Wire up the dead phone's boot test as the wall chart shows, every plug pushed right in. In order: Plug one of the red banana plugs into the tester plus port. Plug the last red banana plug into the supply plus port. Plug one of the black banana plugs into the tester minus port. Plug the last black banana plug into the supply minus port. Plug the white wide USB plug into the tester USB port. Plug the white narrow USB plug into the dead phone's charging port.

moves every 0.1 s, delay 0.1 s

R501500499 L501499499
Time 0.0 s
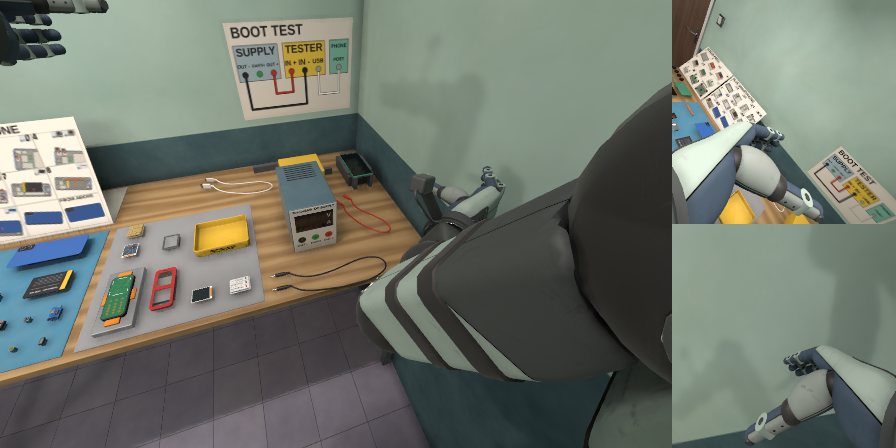C544 R548563338495515599599488507081t513490603i518589604m503589605r489590602e528511257 L430511339535512593592478468081t513510603i518411604m503411605r489410602e402520241 E495544

Lm500501500
Li498500500m500516499r500509501
Li496500500m500537488r500536496
Li496500500m501548468r502554473
Li497500500m502537463r502546457
Lm502518471r502523461
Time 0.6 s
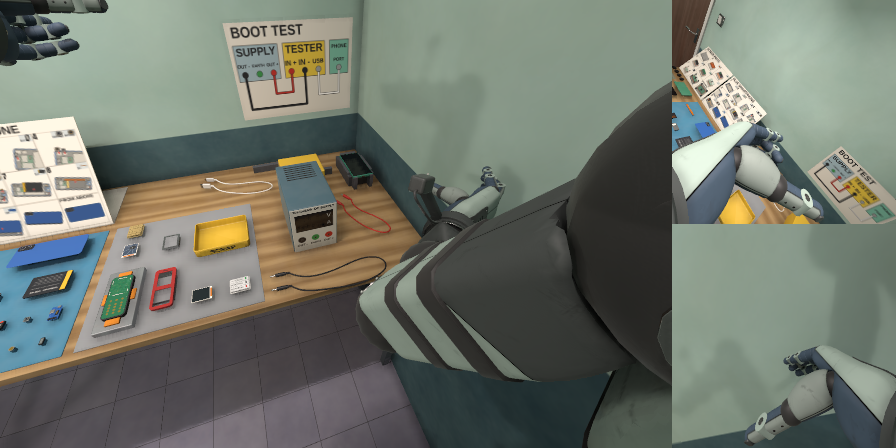C544 R548563338495515599599487507081t513490603i518589604m503589605r489590602e528511257 L430511339535512593592478468065t513510603i514411604m504454586r490455590e402520241 E495544

Lm501505487
Lm500502494r500501493
Lm500500496r500500495
Rm500499500
Ri498500500m500484499r500491501
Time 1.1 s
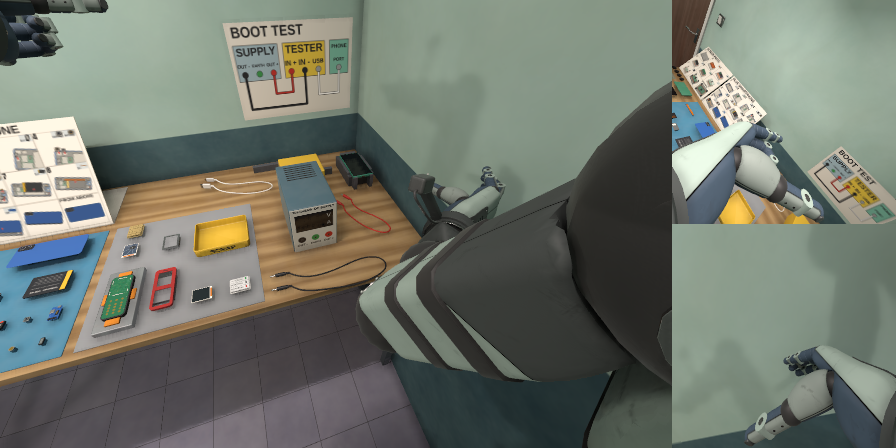C544 R548563338495515599599487507081t513490603i518589604m503589605r489590602e528511257 L430511339535512593592478468061t513511603i513411604m505464564r491467557e402520241 E495544

Ri496500500m500463488r500464495
Ri496500500m501452468r502446473
Ri497500500m502463463r502455456
Rm502482471r502478459
Rm501495487r501496477
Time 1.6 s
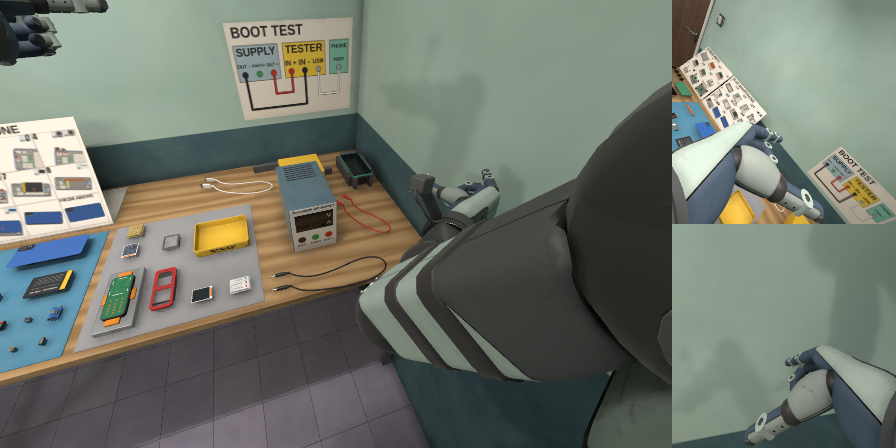C544 R548563338495515599599487507062t513490603i514589604m505539573r491534571e528511257 L430511339535512593592478468061t513511603i513411604m505463563r491467556e402520241 E495544

Rm500498494
Rm500500496r500500497
R502500500499500500500t500503501i500497501 L503502498499500500500t500496501i500503501
R503500502497499500500t500507501i499493501 L504506498498501500500t500493501i500507501
R505501505494497501500t500509499i499490498 L505513499495503499500t500491499i499510498
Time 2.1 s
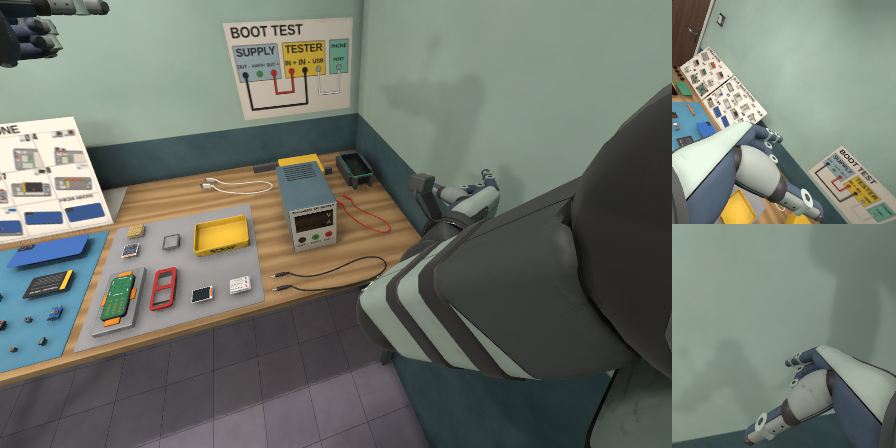C544 R548563339495516599599487507059t513491604i513587604m505537563r491534556e529511257 L430511339535513593592478468058t513509604i513412604m505463563r491467556e402520241 E495544

R506503509490496501500t500511494i500489493 L507521499492504499500t500490494i500511493
R507505513485494501500t500511489i500490489 L510530499489505498500t500489489i500510489
R508507517482492501500t500511488i500491489e557492504 L512539499486507497500t500489488i500509489
R505510519481491499500t500510491i500491493e561499512 L513545499484508497500t500490491i500509493
R499514520481490497500t501510495i501490496e547505517 L512546499484508498500t501490495i501510496
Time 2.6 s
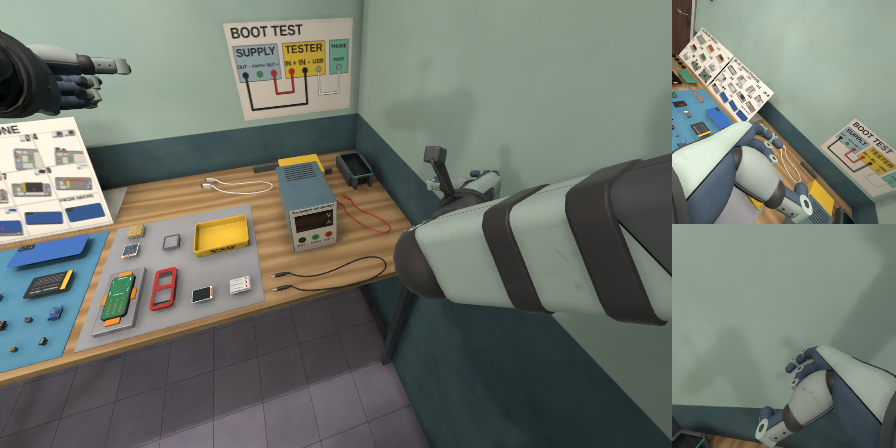C544 R551566345484539591598492520033t513508594i513570594m505537563r491534556e548506258 L434527339545528585588468464033t513492594i513430594m505463563r491467556e400523243 E495544

R490517522483489495500t501510498i501490499e527508518 L511549499485507498500t501490498i501510499
R482517522487488493500t501506499i501495499 L509549499486507498500t501494499i501505499
R476517523491488491500i500496500 L507550499488506498500i500504500
R473516525493488490500t499500500 L506551499489506498500t499500500
R476514525495489490500t500499500i500499500 L506551499490505499500t500501500i500501500
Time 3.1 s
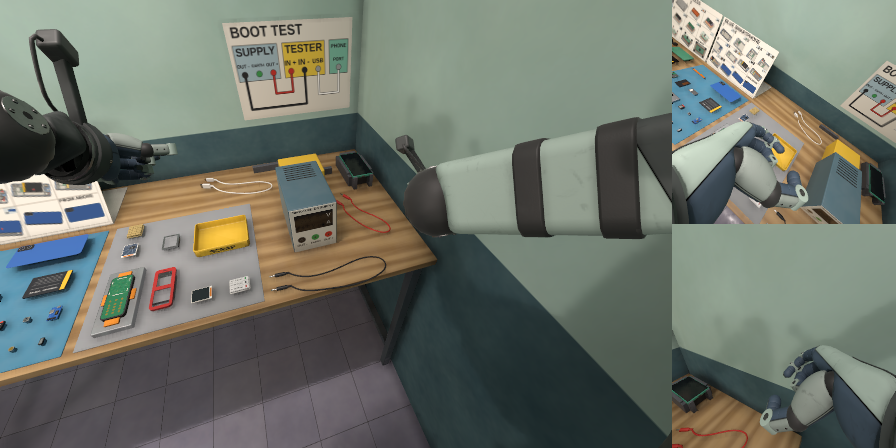C544 R542576357474563574590488541017t514518590i514559591m505537563r491534556e559510267 L440554339556546570582456463017t514482590i514441591m505463563r491467556e396528247 E495544

R481510523496491492500t500502500 L506551499490505499500t500498500
R487506517498494494500t500502499i500497499m500500499 L507551498490506499500t500498499i500503499m500500499
R493502511499496496500t500507498i501492497m500500497r500500498 L507550498491507499500t500493498i501508497m500500497r500500498e492519515
R496500505t500501500i500499500m500499500r501500500 L506550498492508500500t500499500i500501500m500501500r500499500e492521515
R499500501i499503501m500500501r500500501 L506550499492510500500i499497501m500500501
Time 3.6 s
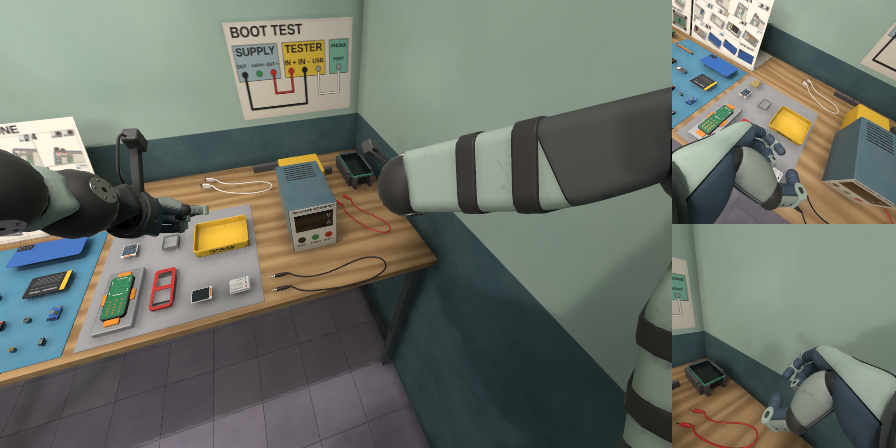C544 R534581367473570567582480553011t514522589i515554590m505537561r491534555e553514275 L443582338563556554577448463011t514478589i515446590m505463561r491467555e392536253 E495544

Ri499505502r500500501 L506551499492512500500i499495502r500500501
L506550499493513500500
L506549499494513500500
L505548499494514500500
L504542499495512500500
